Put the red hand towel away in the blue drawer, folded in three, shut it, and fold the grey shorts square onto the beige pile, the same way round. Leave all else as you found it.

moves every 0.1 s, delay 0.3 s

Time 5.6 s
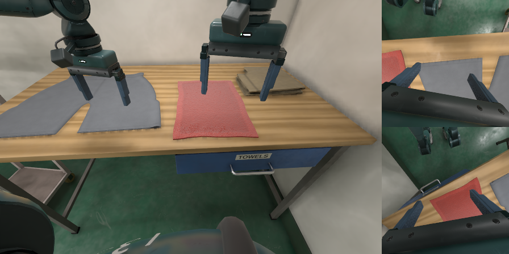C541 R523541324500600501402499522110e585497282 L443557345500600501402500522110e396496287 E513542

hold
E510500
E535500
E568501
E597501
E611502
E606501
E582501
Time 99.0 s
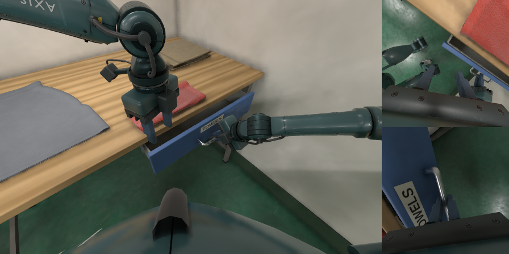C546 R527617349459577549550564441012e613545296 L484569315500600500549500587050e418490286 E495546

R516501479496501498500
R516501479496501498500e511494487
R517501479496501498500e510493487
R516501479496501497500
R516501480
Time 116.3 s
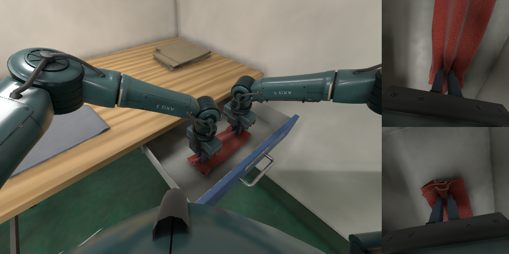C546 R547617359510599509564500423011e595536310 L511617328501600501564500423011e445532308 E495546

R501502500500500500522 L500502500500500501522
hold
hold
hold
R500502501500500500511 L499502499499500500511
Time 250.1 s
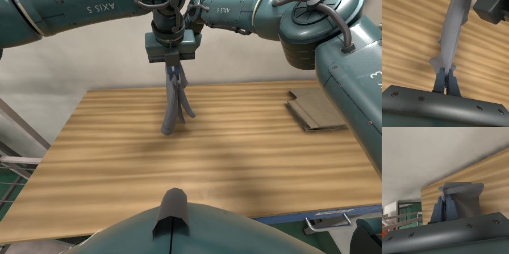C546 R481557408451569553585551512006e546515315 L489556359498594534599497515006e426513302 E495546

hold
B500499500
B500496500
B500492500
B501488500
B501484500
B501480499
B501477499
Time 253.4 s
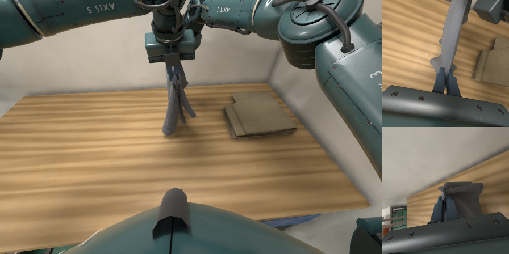C546 R481557408451569553585551512006e546515315 L489556359498594534599497515006e426513302 E495546

B500498499
B500497500
B500496500
B500494500
B500493500
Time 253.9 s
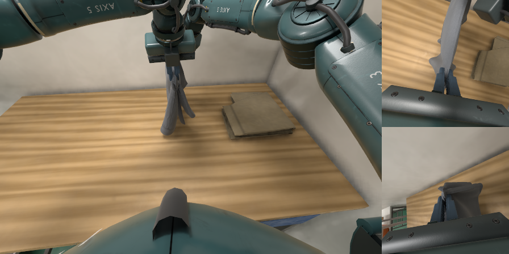C546 R481557408451569553585551512006e546515315 L489556359498594534599497515006e425513302 E495546

B501493500
B501493500
B501492500
B500491499
B500490499
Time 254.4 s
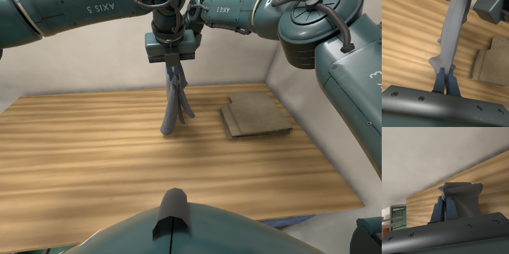C546 R481557408451569553585551512006e546515315 L489556359498594534599497515006e426513302 E495546

B500490500
B501490500
B501490500
B501489500
B500489500
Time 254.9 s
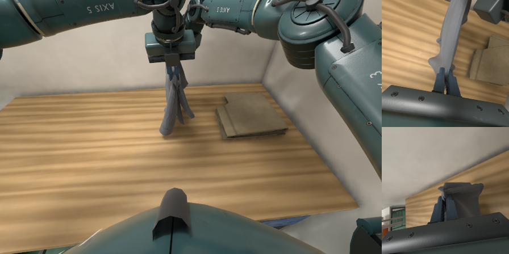C546 R481557408451569553585551512006e546515315 L489556359498594534599497515006e426513302 E495546

B500489499
B501490499
B501490500
B501490500
B500490500
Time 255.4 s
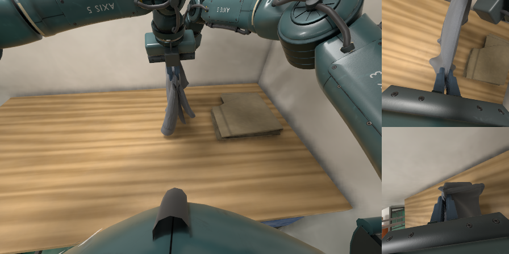C546 R481557408451569553585551512006e546515315 L489556359498594534599497515006e426513302 E495546

B500491499
B500492500
B501493500
B501493500
B500494500
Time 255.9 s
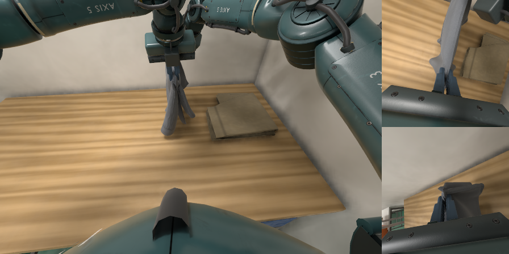C546 R481557408451569553585551512006e546515315 L489556359498594534599497515006e426513302 E495546

B500495500
B500496500
hold
B500498500
hold
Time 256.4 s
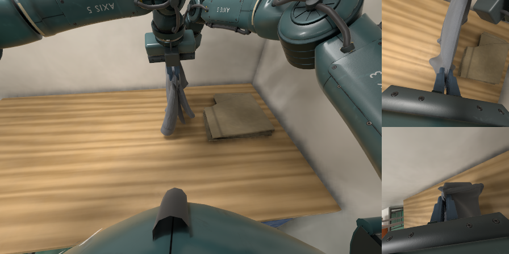C546 R481557408451569553585551512006e546515315 L489556359498594534599497515006e426513302 E495546

hold
hold
hold
B500499500
B500498499
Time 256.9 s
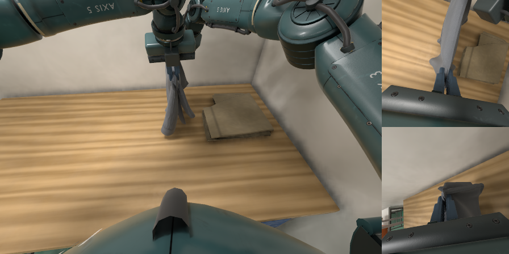C546 R481557408451569553585551512006e546515315 L489556359498594534599497515006e426513302 E495546

B500498499
B500498500
B500497500
B501497500
B501497500
